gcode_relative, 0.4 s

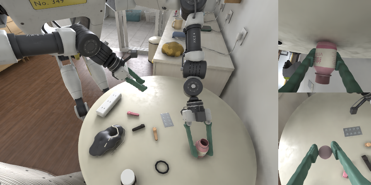R 469 205 132, 21 61 -76, 95 -32 0, 34. L 825 260 32, 73 -34 -59, 42 91 0, 40. Camera 912 -50 570, -64 34 -69, 49 87 -2

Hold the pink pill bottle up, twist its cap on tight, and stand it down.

T1 G91 G1 X-12.6 Y-6.2 Z57.7 A0.0 B0.0 C0.0 S24.5
T2 G91 G1 X-8.7 Y-7.0 Z58.0 A0.0 B-0.1 C-3.0 S30.8
